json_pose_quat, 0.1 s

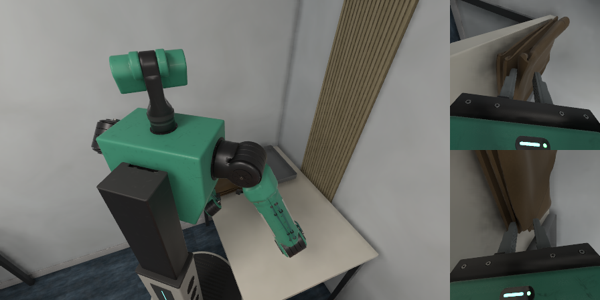R 536 -152 56, 72 50 -47, 37 29 88, 29. L 409 20 59, 83 34 -45, 36 29 89, 29. Base. Camera -411 -350 1080, 75 26 -62, 31 -95 -2
{"right": {"position": [0.536, -0.152, 0.056], "rotation": [0.244, 0.386, 0.766, 0.452], "gripper": 0.029}, "left": {"position": [0.409, 0.020, 0.059], "rotation": [0.322, 0.426, 0.737, 0.415], "gripper": 0.029}, "base": [0.000, 0.000, 0.000]}

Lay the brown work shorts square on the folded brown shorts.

{"right": {"position": [0.526, -0.159, 0.056], "rotation": [0.245, 0.386, 0.766, 0.452]}, "left": {"position": [0.397, 0.011, 0.056], "rotation": [0.319, 0.429, 0.739, 0.411], "gripper": 0.030}, "base": [0.000, 0.000, 0.001]}
